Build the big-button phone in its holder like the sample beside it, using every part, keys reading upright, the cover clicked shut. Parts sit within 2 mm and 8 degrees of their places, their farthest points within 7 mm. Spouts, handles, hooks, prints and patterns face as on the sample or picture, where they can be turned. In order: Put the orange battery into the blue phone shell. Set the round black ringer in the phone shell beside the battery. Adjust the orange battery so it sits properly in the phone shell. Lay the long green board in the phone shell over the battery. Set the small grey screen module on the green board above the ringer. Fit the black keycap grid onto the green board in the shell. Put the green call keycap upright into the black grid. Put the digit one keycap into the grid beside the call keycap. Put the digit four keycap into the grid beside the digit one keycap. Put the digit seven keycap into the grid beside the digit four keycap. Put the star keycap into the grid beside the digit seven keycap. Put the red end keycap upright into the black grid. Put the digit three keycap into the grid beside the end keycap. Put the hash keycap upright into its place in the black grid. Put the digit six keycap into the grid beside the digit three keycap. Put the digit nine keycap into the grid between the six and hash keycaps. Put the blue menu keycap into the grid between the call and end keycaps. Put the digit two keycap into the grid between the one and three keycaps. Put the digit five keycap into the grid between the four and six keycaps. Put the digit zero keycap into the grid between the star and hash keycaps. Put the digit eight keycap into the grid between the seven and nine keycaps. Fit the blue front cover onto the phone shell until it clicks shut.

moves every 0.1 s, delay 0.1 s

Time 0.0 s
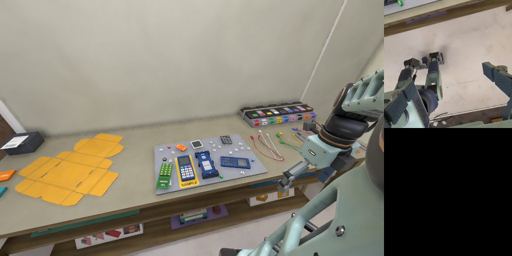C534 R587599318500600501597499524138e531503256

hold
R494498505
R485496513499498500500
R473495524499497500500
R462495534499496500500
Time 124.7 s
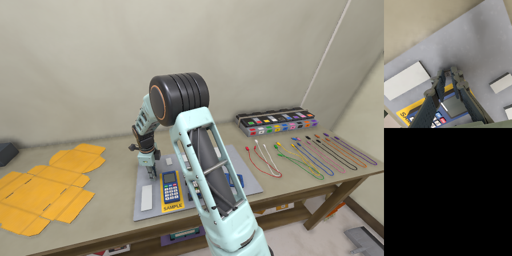C534 R454652372500600501506499600015e495527318

R521477493500515500500
R535475488500525500500
R547479484500532500500
R552485482499536500500
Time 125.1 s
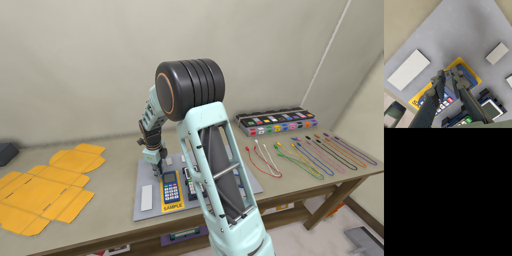C534 R466644368499600502534499594015e500520311

R552489482499537500500
R553494482499537499500
R552498483499536499500
R550503483499535499500
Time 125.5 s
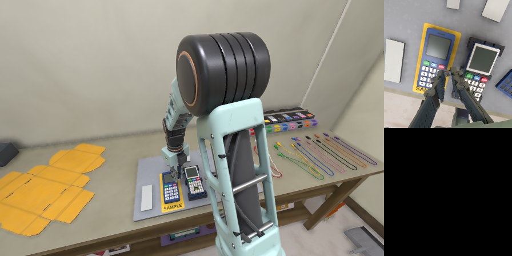C534 R489640360499600502578500562015e509511299

R546507484500532499500
R534509488500524499500
R521509493500515499500
R509505498500506499500
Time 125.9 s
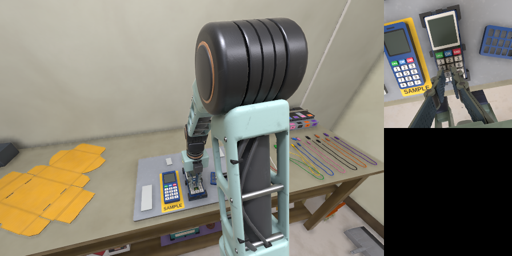C534 R506643354499600502597500524015e515508294

hold
R500500500500500500500
R500500500
hold
R499502500
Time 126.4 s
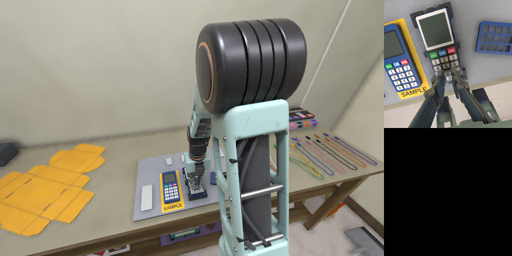C534 R507644353500600501598500521015e515509295

R499504500
R499505500
R500504500
hold
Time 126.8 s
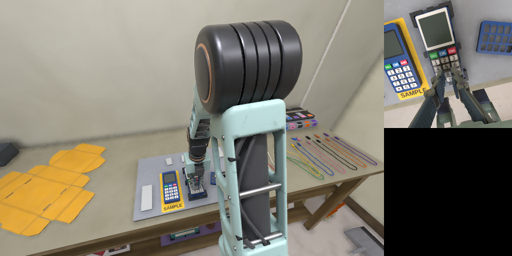C534 R507645353500600501598500521015e515509296

R500501500500500500510
R500501500500500500505
hold
hold
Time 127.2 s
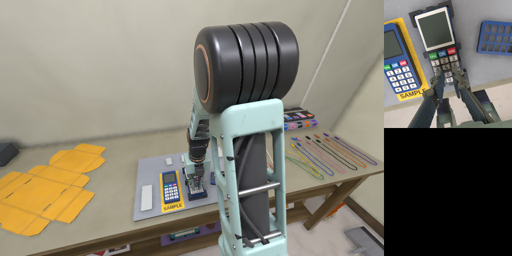C534 R507646353500600502598500521021e514509296

R500499500
R499493502
R499488504500500500540
R499489507
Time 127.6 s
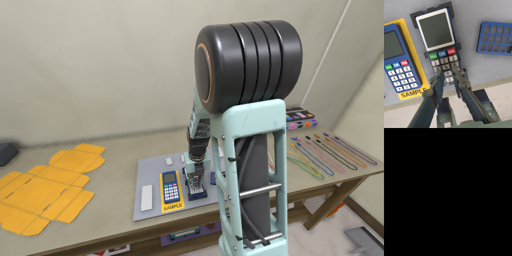C534 R507644354500600501598500521020e515509295

R499493509
R499497507
hold
hold
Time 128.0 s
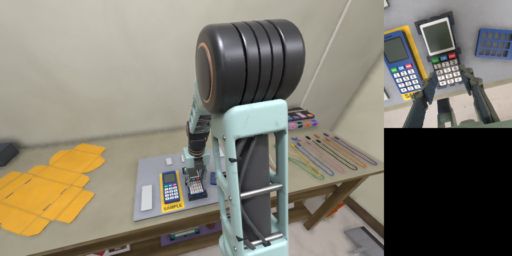C534 R507641356500600501598500521058e515509295

hold
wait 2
R506501502500508500500
R513503504500519500520
R522505507500530500500
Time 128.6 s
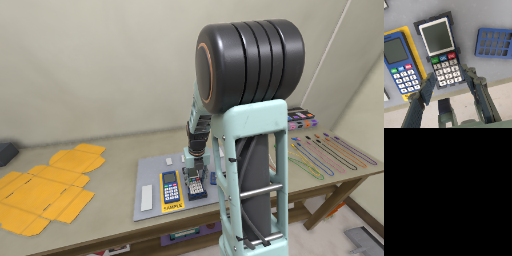C534 R508641357500600501599500516060e515509295

R529506509500539500500
R531506510500543500500
R532506511500544500500
R532507511500544500500
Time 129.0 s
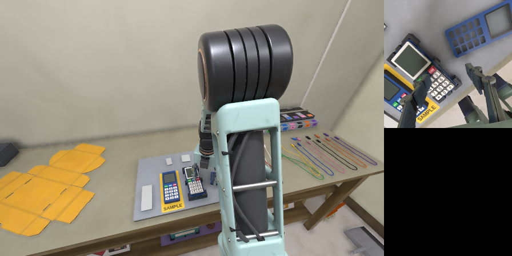C534 R519644360500600501593501463080e515510299

R533507510500544500500
R533506510500545499500
R533506510501545499500
R531506511501543499500
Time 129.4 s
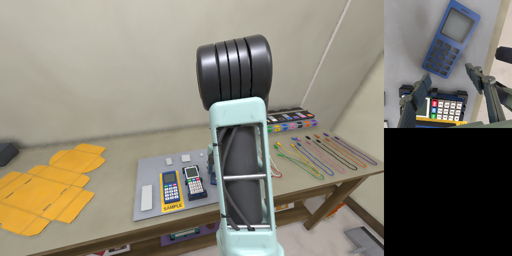C534 R531646364499600500557501418080e515514306

R528506509500539500500
R521505507500529500500
R513504503501517499500
R506502502501508499500
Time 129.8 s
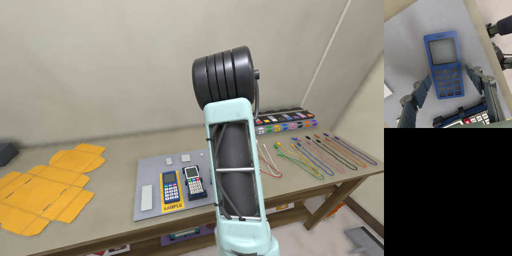C534 R545649368499600500494500400080e515518313

hold
hold
hold
hold
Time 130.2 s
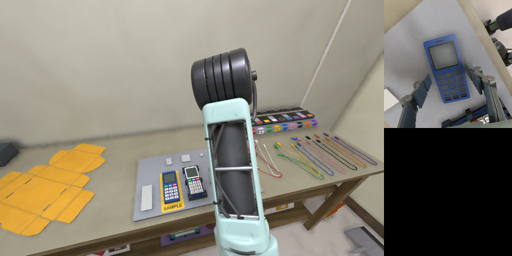C534 R547650368500600501487501401080e515519314

hold
R499504499
R499508499
R499509500
R500507500
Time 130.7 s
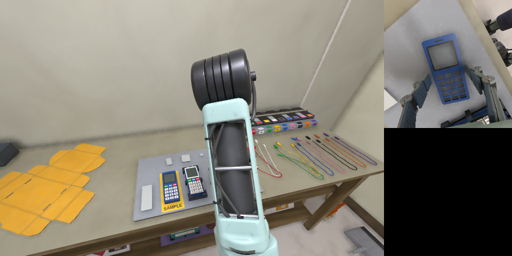C534 R546651368500600501487501401080e514519315

hold
R501501500500500501481
R500500500
hold
